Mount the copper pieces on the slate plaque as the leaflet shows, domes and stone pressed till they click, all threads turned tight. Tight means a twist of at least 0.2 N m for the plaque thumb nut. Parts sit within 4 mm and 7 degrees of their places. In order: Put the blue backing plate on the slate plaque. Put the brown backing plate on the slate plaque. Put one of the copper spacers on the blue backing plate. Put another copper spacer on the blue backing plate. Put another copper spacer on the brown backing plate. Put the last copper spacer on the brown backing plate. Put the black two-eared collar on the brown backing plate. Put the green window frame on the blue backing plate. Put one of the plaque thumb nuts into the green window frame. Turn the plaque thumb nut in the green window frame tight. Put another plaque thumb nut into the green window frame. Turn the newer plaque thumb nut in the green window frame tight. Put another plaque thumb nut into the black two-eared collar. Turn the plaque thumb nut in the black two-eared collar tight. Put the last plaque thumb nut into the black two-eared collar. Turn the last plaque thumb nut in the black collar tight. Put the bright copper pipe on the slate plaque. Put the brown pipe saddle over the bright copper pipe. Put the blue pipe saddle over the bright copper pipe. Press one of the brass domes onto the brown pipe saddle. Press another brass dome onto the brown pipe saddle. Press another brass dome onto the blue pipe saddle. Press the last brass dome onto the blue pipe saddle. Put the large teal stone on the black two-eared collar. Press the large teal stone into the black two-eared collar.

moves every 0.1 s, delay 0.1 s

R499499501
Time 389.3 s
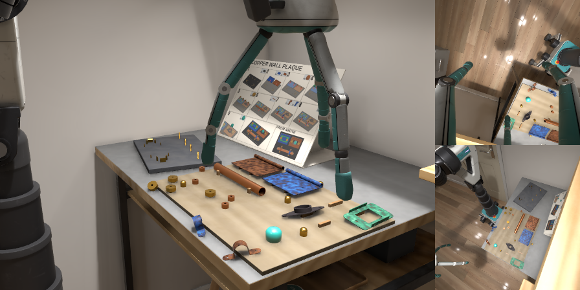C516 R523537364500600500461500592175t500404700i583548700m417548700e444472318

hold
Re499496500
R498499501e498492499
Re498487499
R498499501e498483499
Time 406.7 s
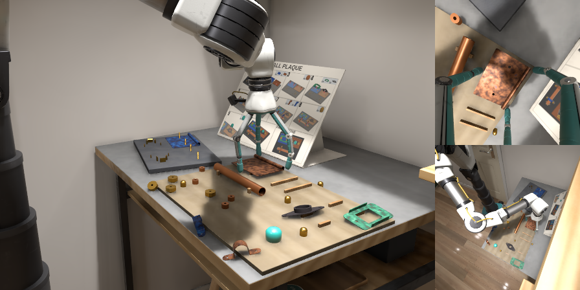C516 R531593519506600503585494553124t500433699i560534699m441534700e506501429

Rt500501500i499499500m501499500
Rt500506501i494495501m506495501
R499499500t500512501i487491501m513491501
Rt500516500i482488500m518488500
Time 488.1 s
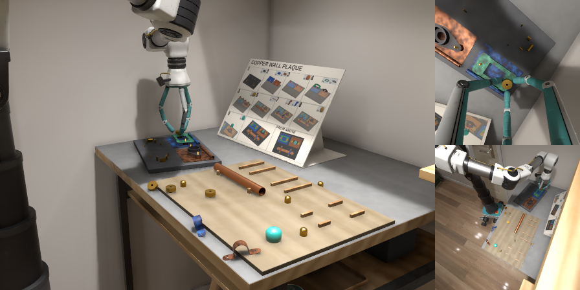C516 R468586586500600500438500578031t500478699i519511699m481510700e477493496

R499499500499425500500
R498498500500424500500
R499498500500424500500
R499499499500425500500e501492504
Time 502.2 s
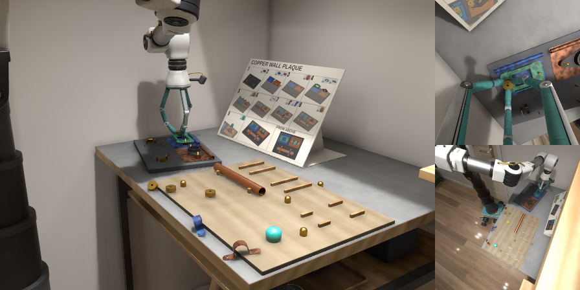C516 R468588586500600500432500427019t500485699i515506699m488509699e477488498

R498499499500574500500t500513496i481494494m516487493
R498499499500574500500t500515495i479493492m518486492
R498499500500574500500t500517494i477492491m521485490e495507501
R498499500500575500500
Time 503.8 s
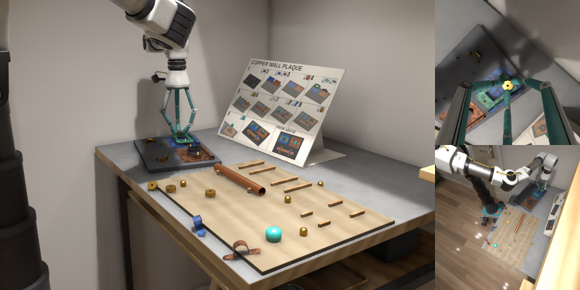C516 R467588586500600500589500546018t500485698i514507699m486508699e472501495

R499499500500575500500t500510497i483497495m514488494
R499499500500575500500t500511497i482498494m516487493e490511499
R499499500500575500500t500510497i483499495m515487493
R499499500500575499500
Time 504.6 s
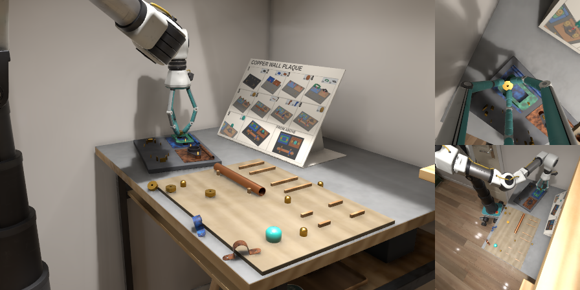C516 R468588586500600500553500415020t500484699i516505699m488512699e466508494

Ri501503500
Rt500498500i502502500m497499500
Rt500498500m497500500
Rm498501500
Rt500499500i501501500
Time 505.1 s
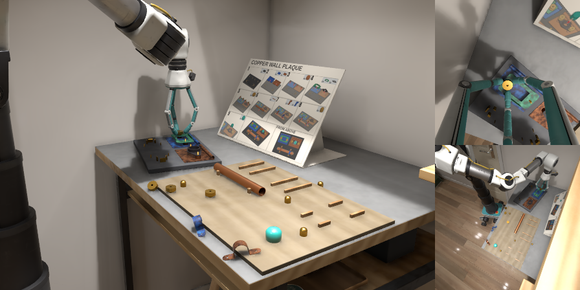C516 R468587586500600500548500412027t500481699i518509699m482511700e466508494

R498498500500489500500t500499500i501501500m499500500
R498497500500469500500t500498500i501501500
R499496500500451500500
R499497499500441500500i500501500e511487502
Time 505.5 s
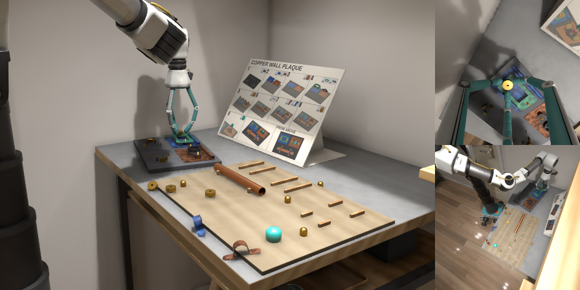C516 R468587586500600500565500424030t500479699i519510699m482511700e467508494

R499498500500437500500
R499499499500436500500
R499500499500436500500
R498502500500436500500e506488503
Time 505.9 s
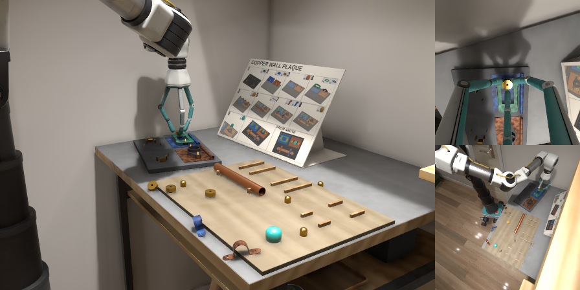C516 R468587586500600500600500496030t500478699i519511699m481511700e471503495

R498502500500447500500
R499501500500467500500
hold
hold
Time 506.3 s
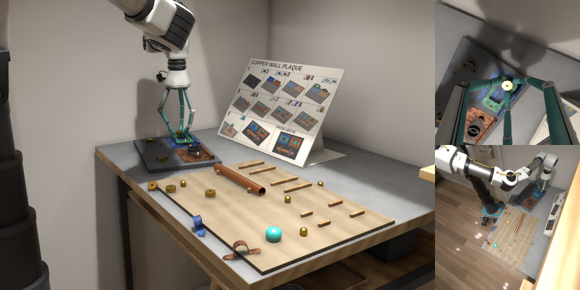C516 R468588586500600500591500542030t500478699i519511699m481511700e472501495

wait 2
Rt500502500i498499500m503498500
Rt500507500i493496500m505497500
Rt500510500i492495500
Rt500504500i496498500m505497500
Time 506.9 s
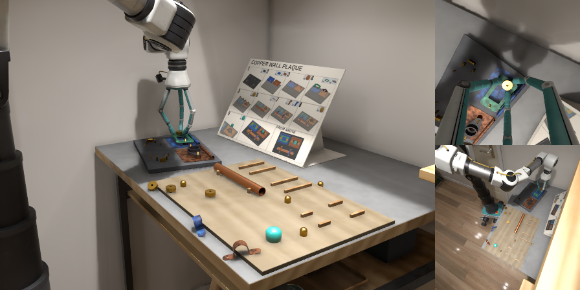C516 R468588586500600500591500542023t500482699i515509699m484509700e472501495

Rt500503499i495497498m506496498
Rt500512495i484490493m518489493
Rt500522491i473484487m528484486
Rt500525490i470483485m531483485
hold
Rt500522491i470482485
R499498500500501500500
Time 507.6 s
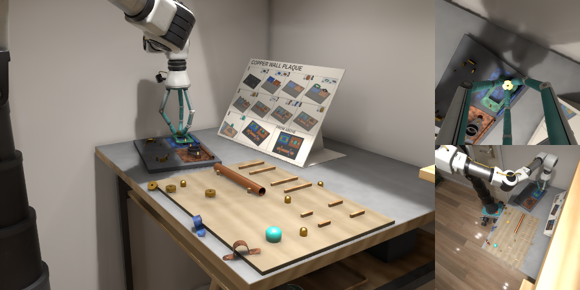C516 R468588586500600500591500542018t500485698i513508699m487507699e472501495

R499498500500506500500
R499498500500512500500
R499498501500515500500
R498498501500517500500
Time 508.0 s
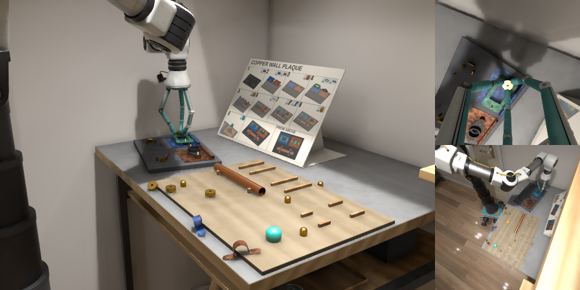C516 R468588586500600500594500535018t500485698i514507699m487508699e472501495

R498498501500517500500
R498498501500518499500i467486485m527482486
R499498501500518499500
R499498500500518500500t500519493i472490488m523482488
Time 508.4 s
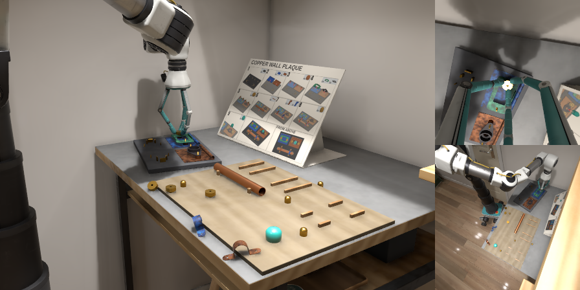C516 R468588586500600500599500516018t500485698i514505699m488510699e471503495

R499498499500518500500t500515495i477494491m519483491
R499498499500517500500i476496491m518482491e500500500
R499498499500517500500t500516495i474496490m518480490
R499498500500517500500t500518494i470495488m521477488
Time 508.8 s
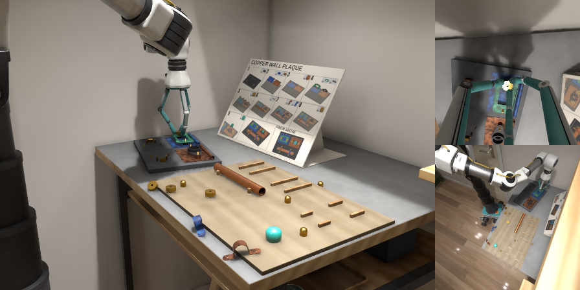C516 R468588586500600500600500495018t500485698i515503699m489512699e470504495

R499498499500518500500t500520492i467495486m523474486
R499498499500517499500t500522492i465495486m524472485
R499498499500514499500i465497486m523470485
R499498499500511499500i464498486m522469485
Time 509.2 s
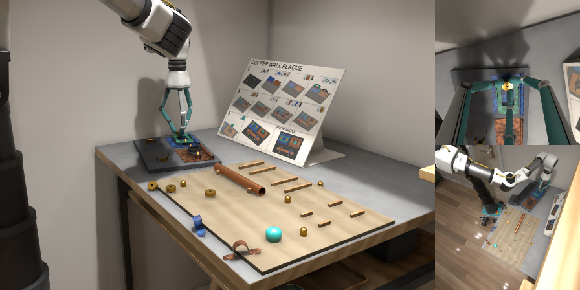C516 R468588586500600500597500474017t500486698i514502698m490512699e470505495

R499498499500508500500
R499498499500507500500i463500486m521468485
R499498499500506500500
R499498499500506500500i463501486m521466485
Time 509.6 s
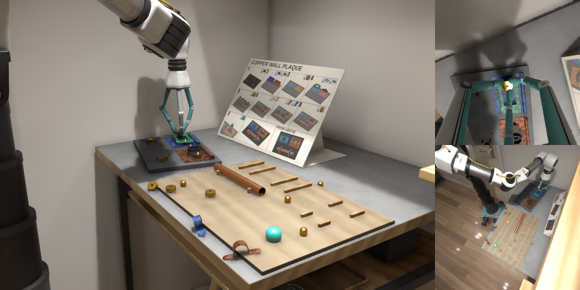C516 R468588586500600500594500467017t500485698i514503698m489512699e469505495

R499498499500506500500
R498498499500507500500t501521493i463502486m521466484
R498498498500507500500
R498498498500506500500
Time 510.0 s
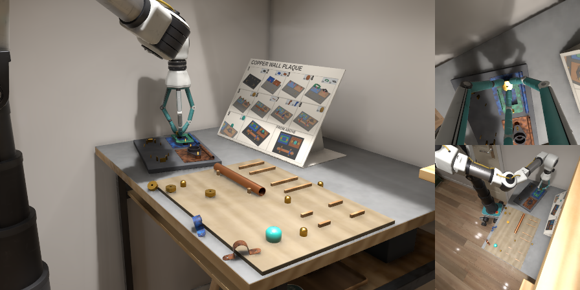C516 R468588586500600500592500460017t500485698i513504698m487510699e469505495

R498498498500506500500
R498498498500506500500
R498498499500499500500
hold
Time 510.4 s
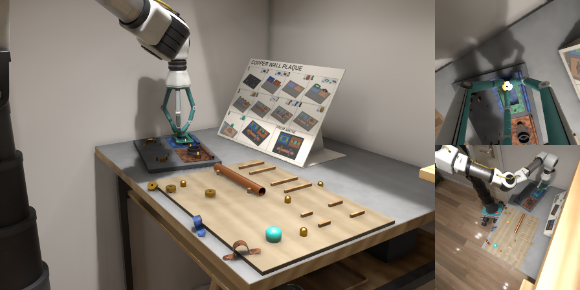C516 R468588587500600500589500455017t500486698i513505698m485508699e469506495

hold
hold
hold
Rt501516494i472497489m524479487
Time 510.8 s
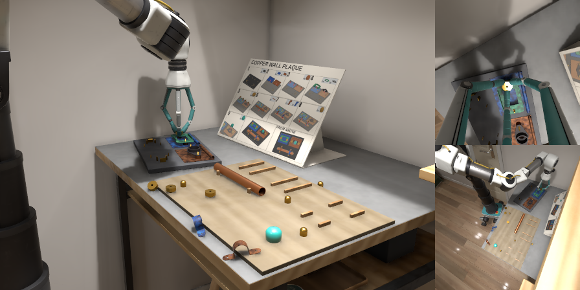C516 R468588587500600500591500458017t500486698i512506698m484508700e469506495

R498497499t500506498i489500497m508490496
R498496499t500499500i501500500m500501500
R499495499t500499500i501501500m499500500
R499490499t500498500i501502500m498500500
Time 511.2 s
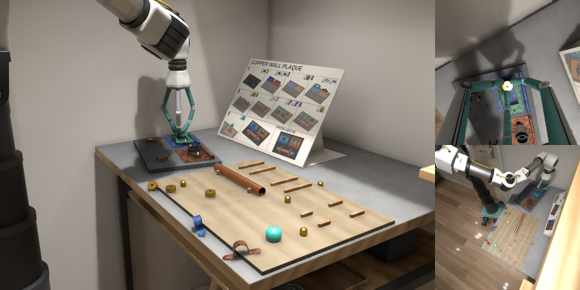C516 R468587587500600500590500457021t500484698i515506699m483510700e469506495

R499487499t500498500i501502500m498500500
R499489499t500497500m498501500
Rt500497501i504503500
R498497500t500497501m499501500
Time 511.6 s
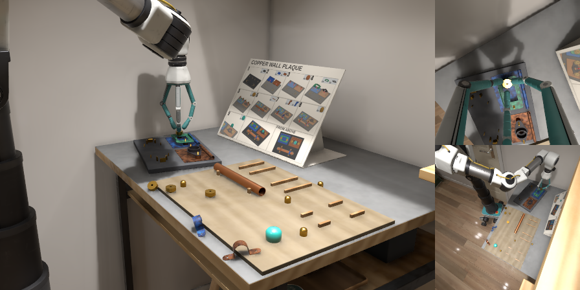C516 R468584586500600500590500457025t500481698i515507699m481510700e470505494

R498498500m500501500
Ri501502501
hold
R499496495500499500500t500499500
R499491487500497500500
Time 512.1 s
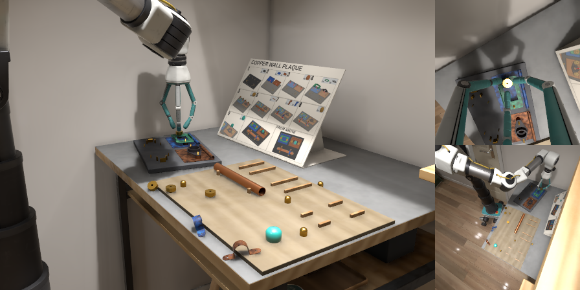C516 R468584586500600500590500457030t500479699i519511700m481511700e470505494

R500489472500488500500t500497501i502501500m498501500
R500491455500473500500e536508459
R501494439500457500500t500498500e545506446
R501497428500445500500e548502438
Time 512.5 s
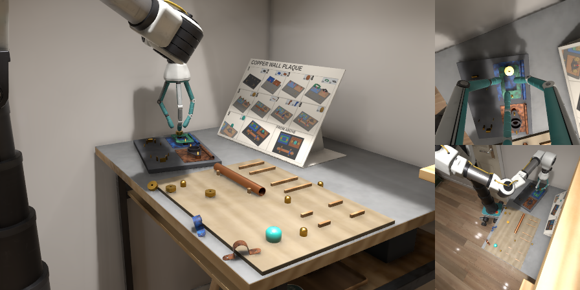C516 R469581574500600501598500482035t500476700i521512700m479512700e481508482

R501498423499438500500e546497435
R500499421499435500500e543491435
R500499421498433500500
R500499421498433501500
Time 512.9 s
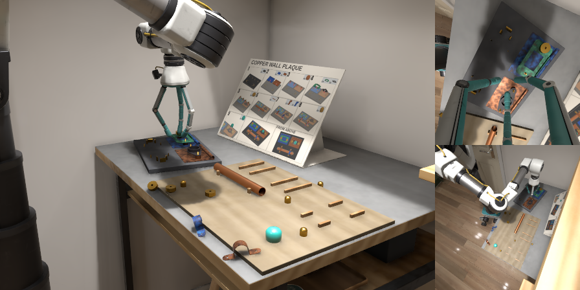C516 R470581551501600501589498545035t500476699i521512700m479512700e493507465

R500499422498433501500
R500499422498433501500
R500500422499434500500e522473434
R501499422499434500500
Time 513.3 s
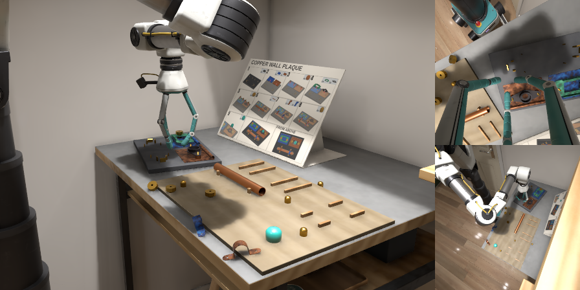C516 R471581521501600501522499598035t500476699i521512700m479512700e506499437

R501499422499434500500
R500500422498434500500
R500502425498438500500
R500503431499447501500
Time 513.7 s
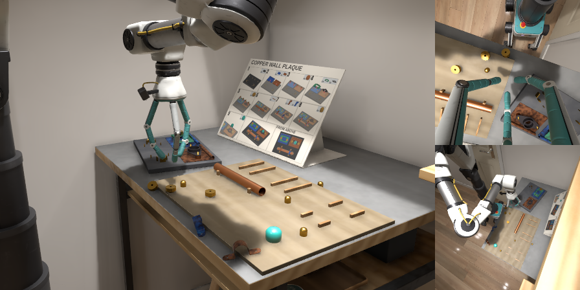C516 R472581498501600501456500590035t500476699i521512700m479512700e510492419

R499507444499461501500
R499511462499477500500
R498512479
hold
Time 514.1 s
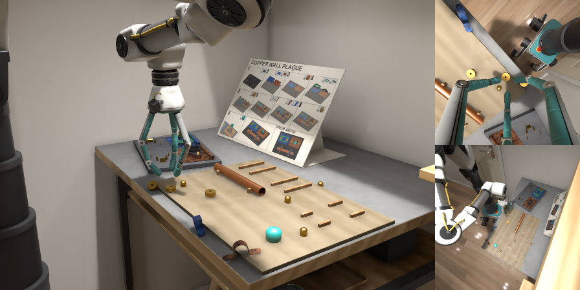C516 R472584479500600500422500562035t500476699i521512700m479512700e508485400

R499503497
R499500499500500500500
hold
hold
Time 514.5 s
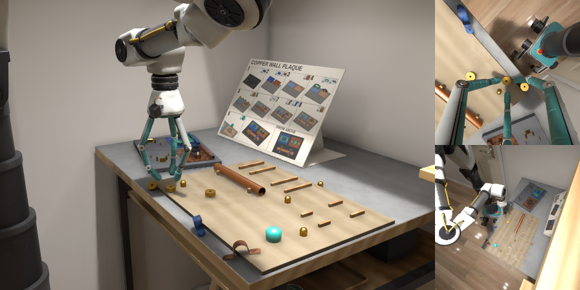C516 R472585478500600500422500562035t500476699i521512700m479512700e508485399

R500505500
R501511500
R501515500500499500500
R500515500
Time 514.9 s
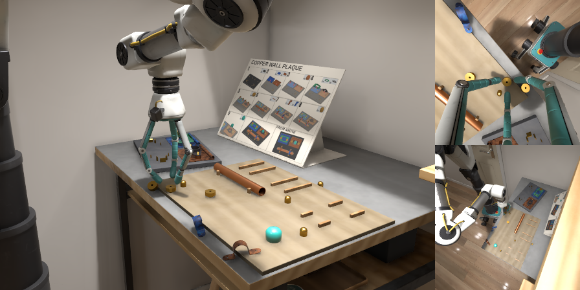C516 R473588478500600500421500562035t500476699i521512700m479512700e507487400

R500513500
R499509500t500502500i497498499m504498499
R498505500t500508500i492495499m508496499
R499503500t500504500i498499499m502499499
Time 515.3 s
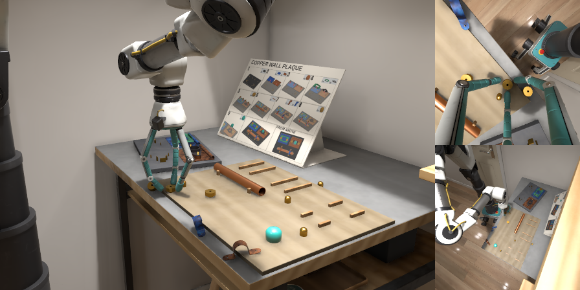C516 R473592478500600500421500561029t500479699i518510699m482510699e507488400

Rt500504498i494496498m506497498
Rt500508497i489494496m511494496
Rt500510497i487492496m513492496
hold
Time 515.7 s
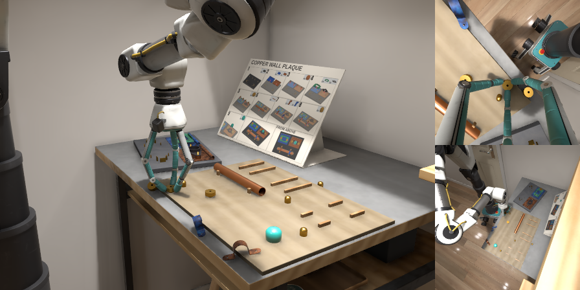C516 R473593478500600500421500561020t500483698i514508698m486508698e507488400

hold
Ri488493496m512494496
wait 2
R498488501500499500500e503491498
R498477504500496500500
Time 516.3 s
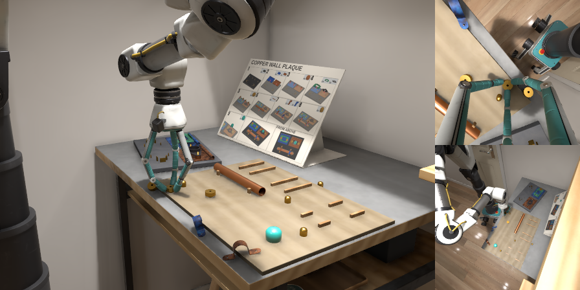C516 R473592478500600500421500561020t500483698i514508698m486508698e507488400

R499468520500485500500
R500467538499473500500
R501474557499460500500
R501483570499452500500
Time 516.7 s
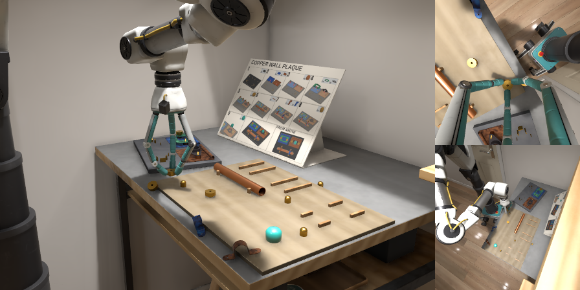C516 R473583486500600500410500544020t500483698i514508698m486508698e509485405

R500491576500447500500
R500495578500446500500i487493496m513494496e504494574
R500497578500446500500e500491573
R500497578501446500500e495490572
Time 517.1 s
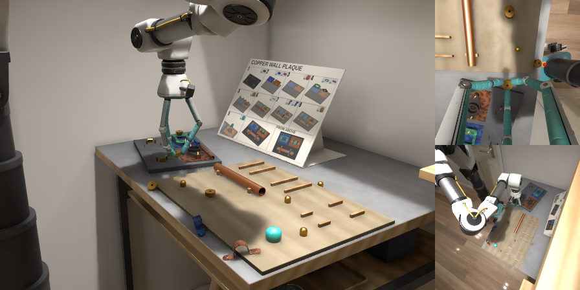C516 R474581515500600499403499477020t500483698i514508699m486508698e512484436

R500498578501445500500e490490570
R500498577501445500500
R501499578501445500500
R501500577501447500500
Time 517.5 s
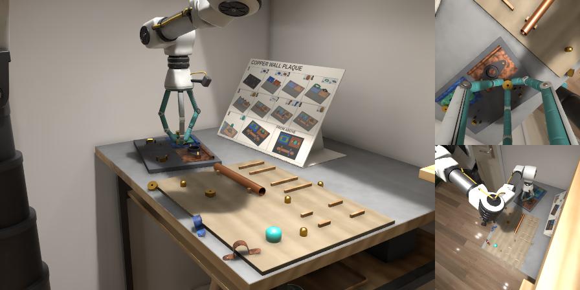C516 R474581538500600499430499429020t500483698i514508699m486508698e509482455

R501501572501454500500
R500503564501463500500
R499507547501476500500
R499510530
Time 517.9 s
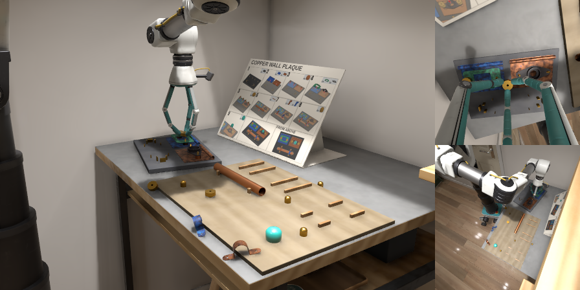C516 R474582562499600499474498403020t500483698i514508699m486508698e499480477

R499508513501495499500
R499504505
hold
hold
